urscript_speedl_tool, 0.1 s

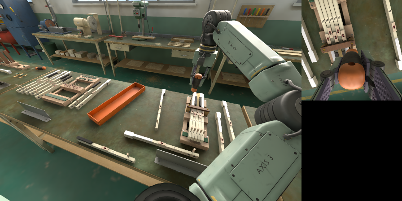R 233 294 487, 0 100 0, -84 0 54, 31. Base. Camera 539, 0 66 76, 100 0 0

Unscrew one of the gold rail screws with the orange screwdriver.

speedl(in_tool([-0.003, 0.009, 0.002, 0.01, -0.01, 2.21]), a=5)
rq_move(210)
set_base([0.000, 0.000, 0.00])
